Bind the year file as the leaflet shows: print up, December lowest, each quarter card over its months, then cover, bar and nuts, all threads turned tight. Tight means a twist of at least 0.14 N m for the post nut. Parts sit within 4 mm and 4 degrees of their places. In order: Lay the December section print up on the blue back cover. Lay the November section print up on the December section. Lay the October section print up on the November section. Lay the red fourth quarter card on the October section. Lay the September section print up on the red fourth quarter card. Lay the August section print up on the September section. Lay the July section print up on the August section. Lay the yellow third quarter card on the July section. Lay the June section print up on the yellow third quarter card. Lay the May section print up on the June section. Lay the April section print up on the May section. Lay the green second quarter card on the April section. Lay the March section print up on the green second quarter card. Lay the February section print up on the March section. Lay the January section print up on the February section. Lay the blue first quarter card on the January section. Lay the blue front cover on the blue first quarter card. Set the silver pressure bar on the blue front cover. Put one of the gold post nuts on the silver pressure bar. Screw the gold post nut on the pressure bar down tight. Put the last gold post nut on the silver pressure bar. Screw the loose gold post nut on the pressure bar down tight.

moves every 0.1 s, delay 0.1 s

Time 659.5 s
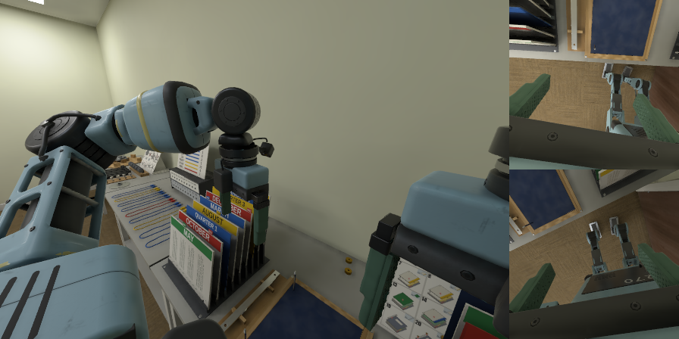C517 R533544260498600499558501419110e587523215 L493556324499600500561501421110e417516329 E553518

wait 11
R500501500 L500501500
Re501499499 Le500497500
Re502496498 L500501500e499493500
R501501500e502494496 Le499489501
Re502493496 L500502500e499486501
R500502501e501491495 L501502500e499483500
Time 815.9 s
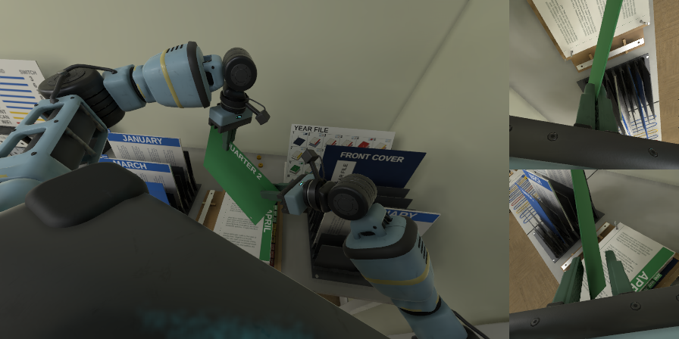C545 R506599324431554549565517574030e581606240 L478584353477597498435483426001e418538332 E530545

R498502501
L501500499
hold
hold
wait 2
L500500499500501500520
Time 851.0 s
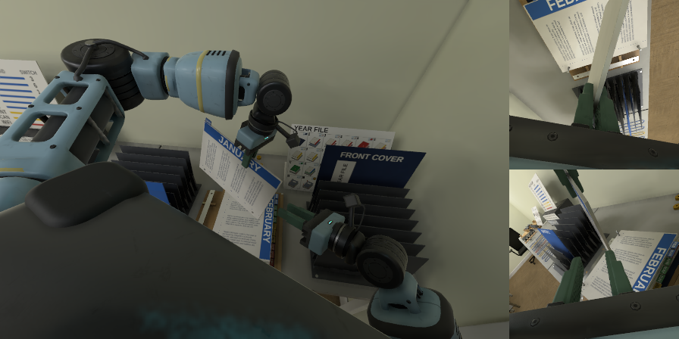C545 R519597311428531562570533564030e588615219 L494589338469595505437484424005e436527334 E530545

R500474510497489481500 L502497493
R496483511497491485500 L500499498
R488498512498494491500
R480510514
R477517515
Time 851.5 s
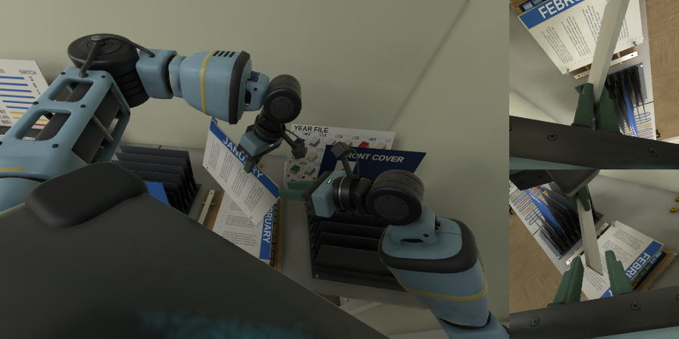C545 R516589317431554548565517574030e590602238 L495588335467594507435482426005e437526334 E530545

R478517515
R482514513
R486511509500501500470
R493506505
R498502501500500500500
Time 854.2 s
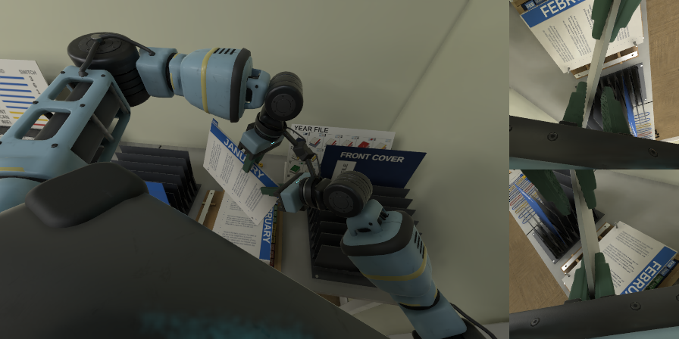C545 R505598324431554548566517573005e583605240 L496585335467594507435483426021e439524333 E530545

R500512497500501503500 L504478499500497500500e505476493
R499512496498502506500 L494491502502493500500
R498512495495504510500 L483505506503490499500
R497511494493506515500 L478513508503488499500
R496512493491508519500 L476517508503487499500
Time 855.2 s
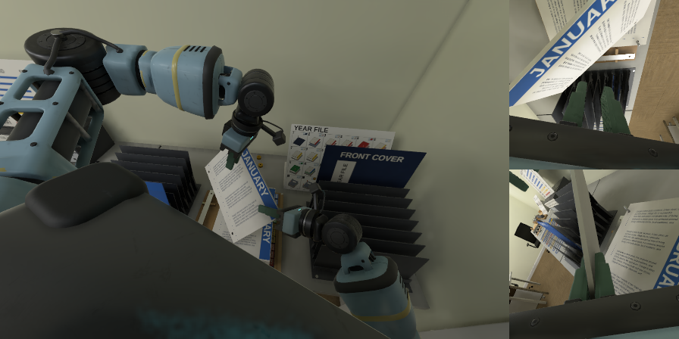C545 R504613318421531553559565548005e573621218 L480590340468595505464493407021e422525331 E530545

R498515492490509521500 L482523505503489499500
R498513492490509521500 L486526503503490499500
R498515492489509521500 L492531500502492499500
R499513493489509521500 L497531498502494499500
R499516492489509521500 L500532497501495499500
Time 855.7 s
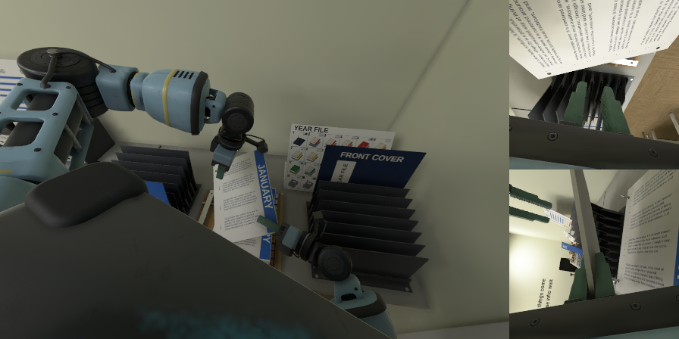C545 R503621314423513563533592522005e562627204 L472604342469595504481498402021e417533331 E530545

R498519492490509520500 L503532496501496499500
R497525493491507518500 L503530496501496499500
R495530494493506515500 L503524497
R495530495496504510500e485501490 L502515498
R496523496498502506500e494501496 L501507499500499500500
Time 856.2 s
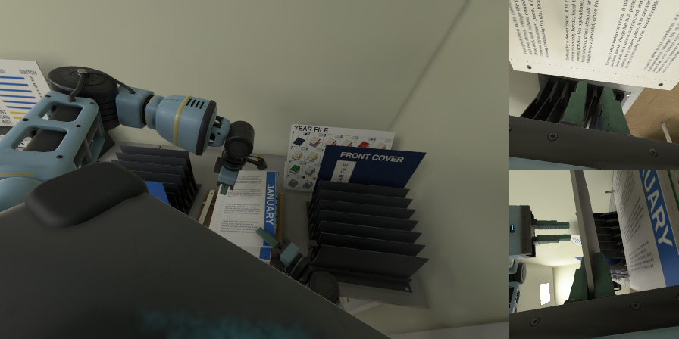C545 R502635310431500572503600502005e551629194 L473620340469595503488499401021e420539333 E530545

R498514497499501502500e500500499
Re501500500
L500499500
hold
hold
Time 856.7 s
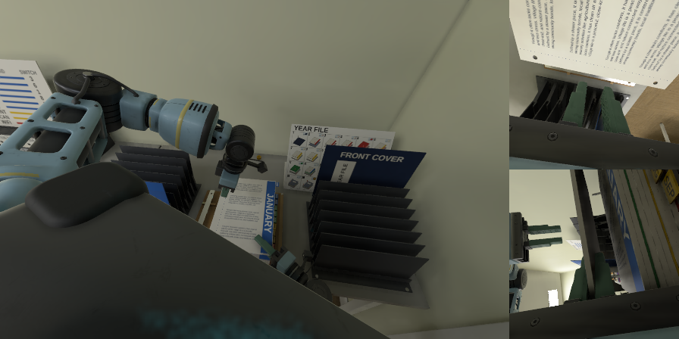C545 R501640309432500573500600500005e552629193 L473620340469595503488499401021e420539333 E530545

hold
R499500500501500501500
R498501500501501501500
R498503500
R500505499501501500500e501500500
R501506500e504500501
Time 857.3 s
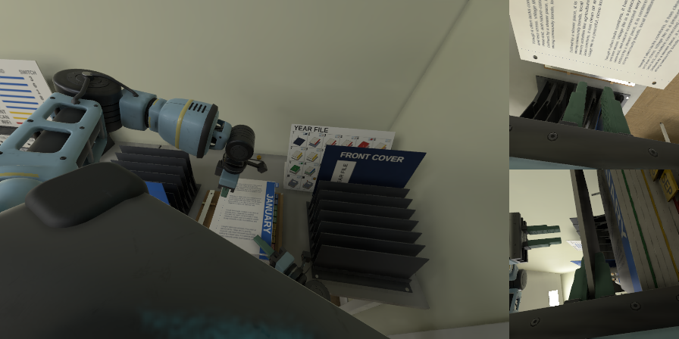C545 R500641309433500574500600500005e551629193 L473620340469595503488499401021e420539333 E530545

R501507500e503500502 L499500500
R500506500e500500502 L495497500500500499500
R499505500501500499500 L488492500499500497500
R499504500501500496500 L478486500497500495500
R499503499500500495500e500500499 L468481500495499494500
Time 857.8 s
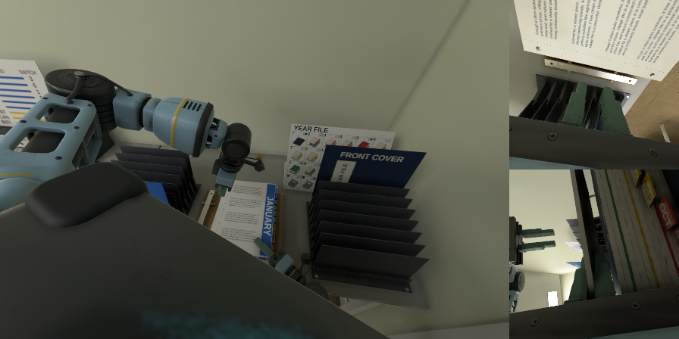C545 R500645309433501574502600500005e553629194 L469618340472596502488499401021e411539329 E530545

R500500500500500496500e499500499 L462477500494499493500
R500499500501500497500 L460475500494499492500
R500499500 L459475499494499492500
L459475500494499492500
L458476501494499493500
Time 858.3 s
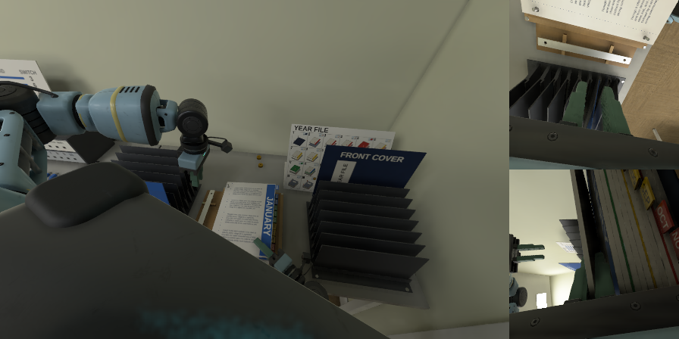C545 R500646309433506574508600499005e553629194 L449605339487599491489489401021e385541312 E530545

L457479501495500494500
L455484502496500495500
L454489504497499497500
L452495505
L451499506
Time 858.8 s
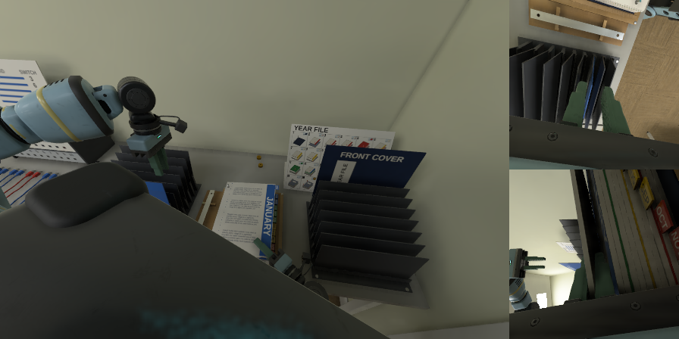C545 R500646309433506574508600499005e553629194 L425596340498599483489483402021e371548294 E530545

L450501507e488512477
L452502507e490512480
L459507504e493511484
L468511502
L481513501
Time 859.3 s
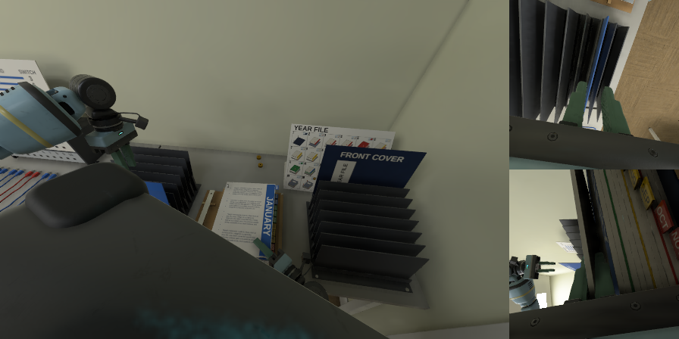C545 R501646309433506574508600499005e553629194 L400599342499598483489483402021e367553284 E530545

L493512499
L499507499
L500502500
hold
hold
hold
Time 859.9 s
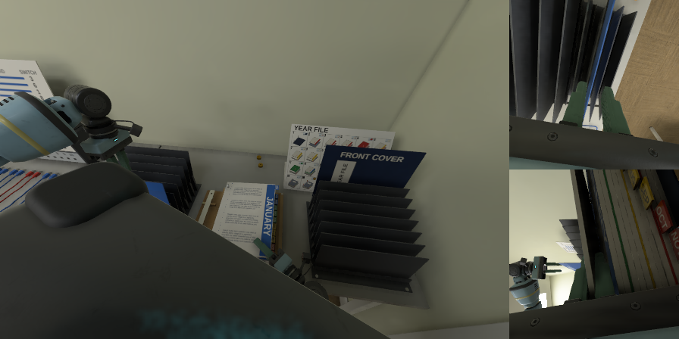C545 R500646309433506574508600499005e553629194 L397603342498598483489483402021e366554282 E530545

R500499500501500500510 L500508498
R500499500501500500509 L500517497
L499525496
L499529496
L500526496e499506496
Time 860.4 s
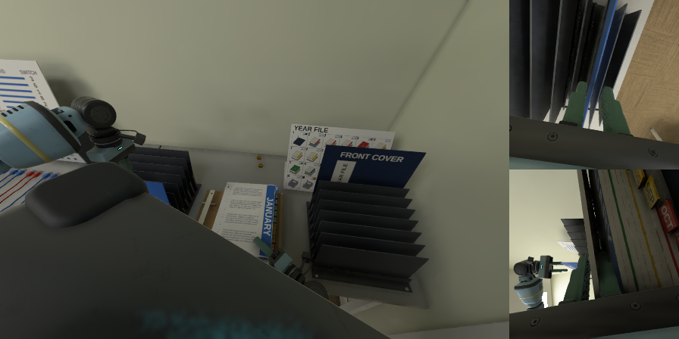C545 R500645309433505574508600500013e553629194 L396613340498598483489482402021e366554281 E530545

L500520497500500499479e499505496
L500511499
hold
hold
R500503498 L500499501
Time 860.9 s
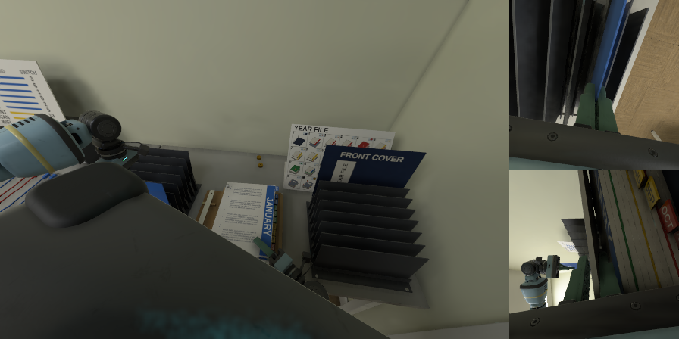C545 R500645309433505574508600500013e553629194 L396618339498598482489482402001e365555280 E530545

R502503492 L501492502
R504503484 L503484502
R506503476 L514478502
R507502471499500500505 L527474500
R507499470 L541472499
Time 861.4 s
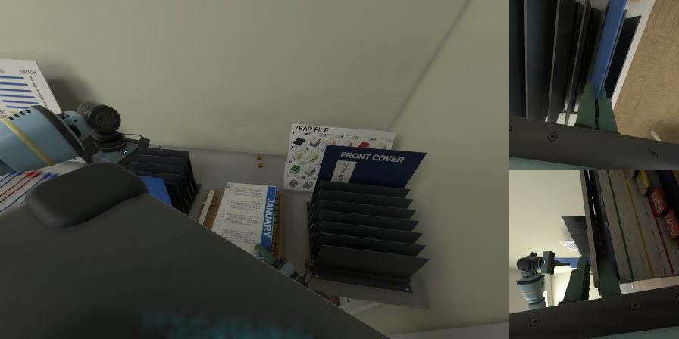C545 R502645301433505574508600500015e555629185 L402609340498598482488482402001e366553283 E530545

R507494472500499501515 L552472498
R507481480503499500500 L558476496
R508471490505499496500 L560480495
R509470501508499490500 L561487494
R510476509511500485500 L562493493
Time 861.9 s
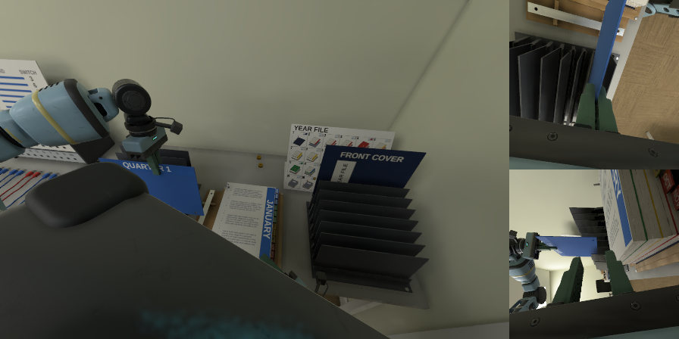C545 R506634293433505574515599507030e562627178 L433597339498599483489483402001e375545301 E530545

R510478513513500484500 L562497492e531479538
R510478513513500483500 L563500491e537477538
R510478513513500482500 L563500491e542478537
R511478512512500483500 L561501491499501500500e547482535
R511478512512500483500 L556498493500506502500e551483532
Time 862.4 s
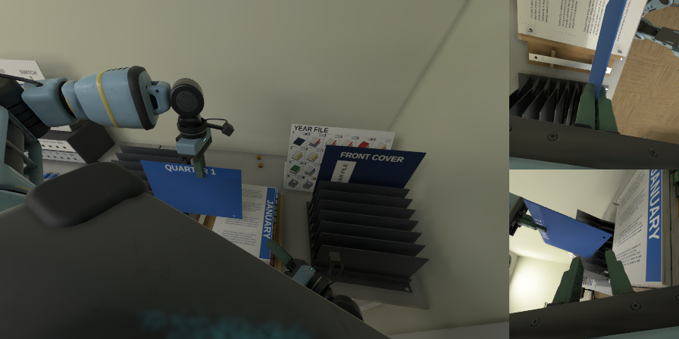C545 R512622300435508575545584529030e568627184 L467596335497598483489483402001e396534321 E530545

R510477513512500482500 L548494496502512504500e553484527
R509477513511498482500 L536492499504518506500e548484520
R509474513510496482500 L527490500504523508500e544483514
R508472512509494480500 L523489502505524509500
R507470512507492479500 L522488502505523509500
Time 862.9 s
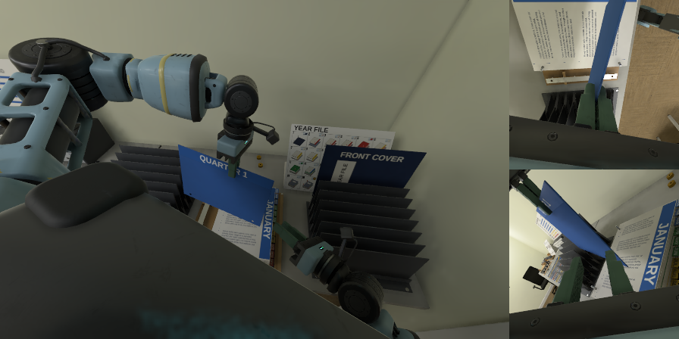C545 R517609307435515574568556548030e575626196 L486592335480598493458485411001e422525331 E530545

R505469512503489479500 L520490502504521509500
R505466512501486478500 L518491502504519508500
R504465511499485478500 L513493501503514506500
R503467510498485479500 L508496501501508503500
R500472510498486481500 L503498501
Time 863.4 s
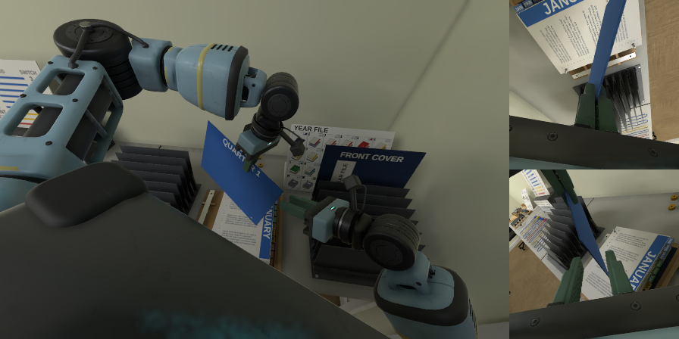C545 R519591313430542558570526566030e591611225 L494587335467594506435483426001e437521333 E530545

R496480510498488485500 L501500500500501500500
R489496512498493491500
R481509515
R477517516
R477517515 L499499500
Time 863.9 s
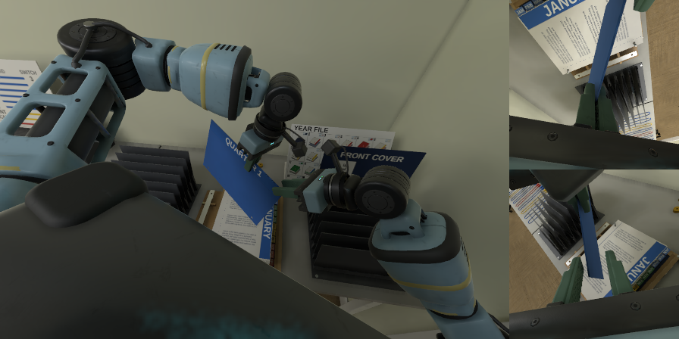C545 R512590320431554548565518574030e588602240 L495587335468594507434482427001e438521333 E530545

R481514512
R486511509500500500470
R493506506
hold
hold
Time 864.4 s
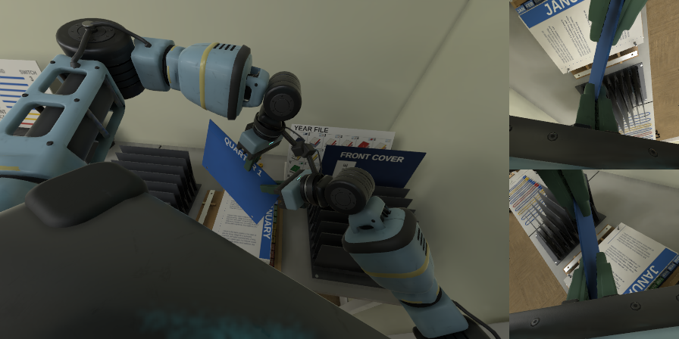C545 R505595324431554548565517574002e583603242 L495587336468594507436483425001e438521333 E530545

R502501501500501500500
hold
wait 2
L500500500500500500500
hold
hold
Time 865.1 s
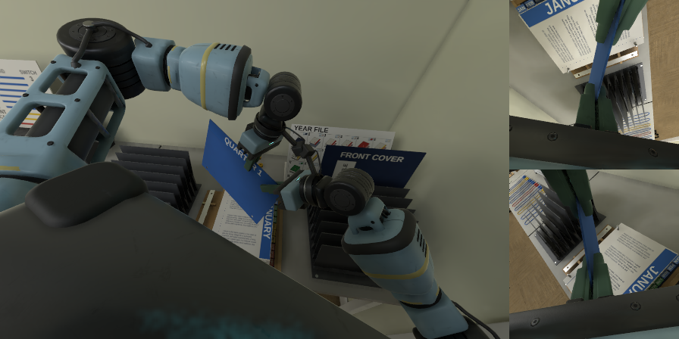C545 R505595324431553549565517574002e583603242 L495587336467594507436483425001e438521333 E530545

hold
L500500500500500500500
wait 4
L500500500
hold
hold
hold
L500500500500500500520
hold
hold
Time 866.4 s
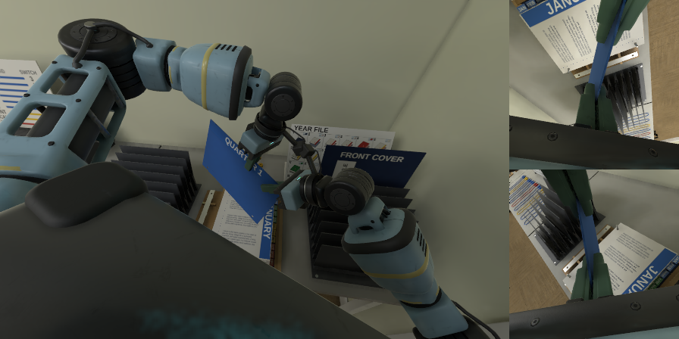C545 R506595324431554549566517574002e583603242 L495587336467594507436483425010e438522333 E530545

hold
R499501500 L500497499500501500500
R499506499 L502489497499502500500
R499510498 L506480496
R500512497 L509473496500500501500
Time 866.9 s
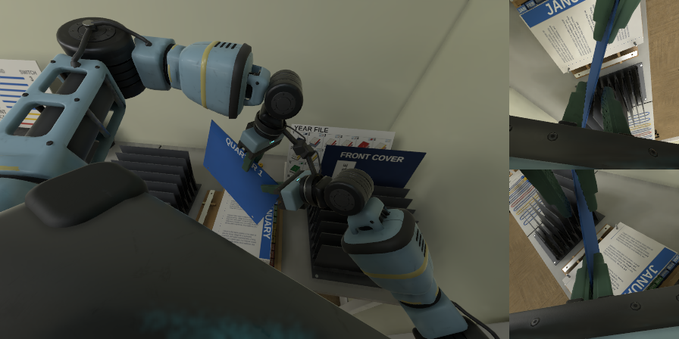C545 R506597324431554549566517573002e583604241 L496584335468594506435483426021e439520332 E530545

R500513497500501502500 L506475498501498501500
R499513496498502504500 L495490502502494500500
R498513496495503508500 L485504506503490499500
R497513495493506514500 L478514507503488498500e479503499
R497514493491508518500 L476518507503488498500e477506499
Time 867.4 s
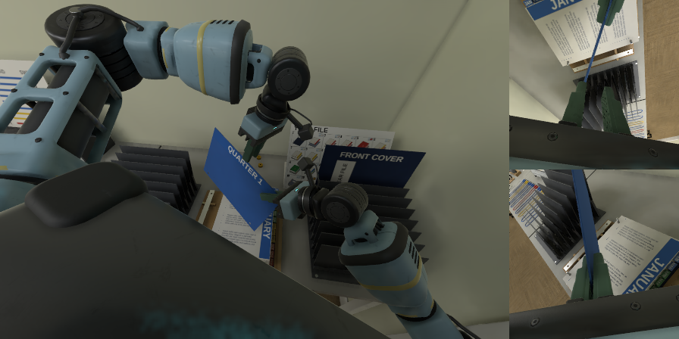C545 R505604322428550549566527570002e581610234 L494578336467594506443485419021e435518331 E530545

R497514491490509520500 L477518507504488499500
R498515492489509521500 L477519507503488499500
R497516492488509521500 L476520508503488499500
R497515492489509520500 L477520508504488499500
R498515492489509520500 L479521507504488499500
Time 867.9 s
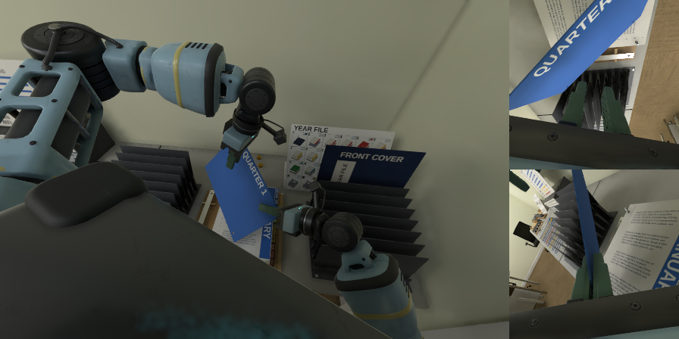C545 R504612318421532553559564549002e573621219 L480589340468595505463492408021e422524331 E530545

R499516492489509521500 L481523505503488499500
R498516493489510521500 L485526503502490498500
R498516493489510521500 L490529501502492499500e493511500
R499515493489509521500 L496531499502493499500e501510502
R499517492489509521500 L500533497502495499500e505512504
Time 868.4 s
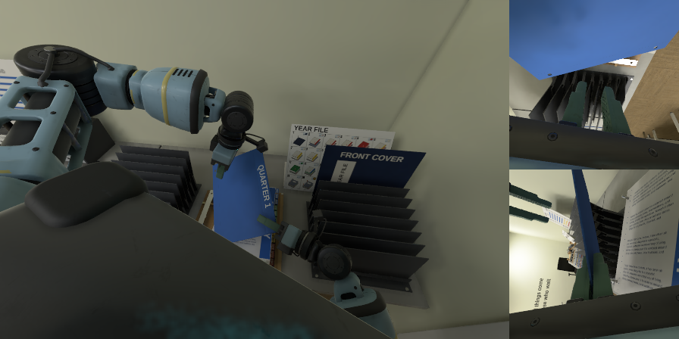C545 R503621314423513563535591523002e563627204 L472603342469595504481498402021e417531331 E530545

R499520492489509520500 L502533496501496499500e507513505
R497525493490508518500 L503531496500496500500
R496529494492507515500 L503524497501497500500
R495532494494505511500e484500489 L502518498
R496526496497503507500e492499495
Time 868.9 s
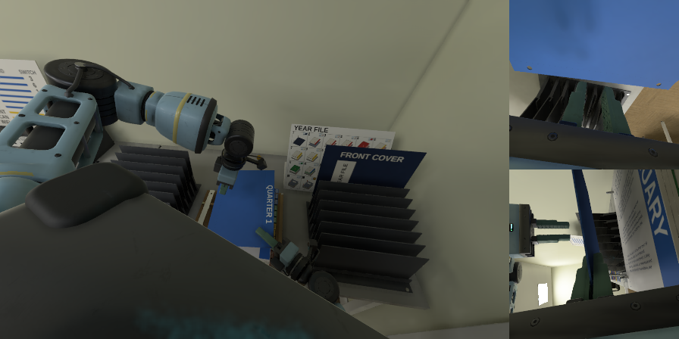C545 R501634310431501572504600502002e552629193 L473619340469595504488500401021e421536332 E530545

R498516498499501503500e498499499 L501502500500499499500
R499508498e501500500
L500500500500500500500
R500500500500500500500
hold
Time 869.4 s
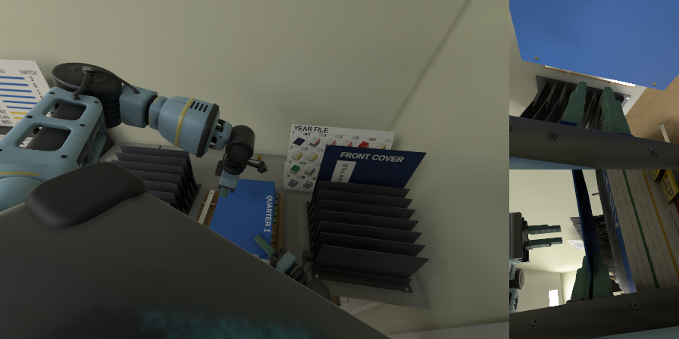C545 R501640309432500573500600500002e552629194 L473621340469595504488500401021e421537333 E530545

hold
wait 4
R501501501
R502503501
R501505500500501500500
R501507500e501500500
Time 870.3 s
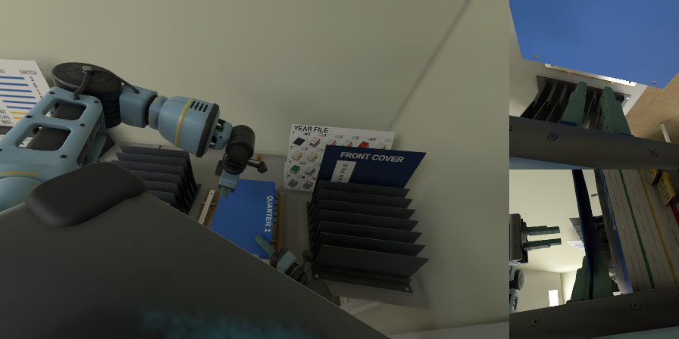C545 R501642310432500574500600500002e551629194 L473620340469595504488500401021e421537333 E530545

R500508500e502500502
R500507500501500499500
R499504500500500496500 L504498502499500497500
R500502500499500494500 L510495504499500494500
R500500500500500495500 L518491507498499490500
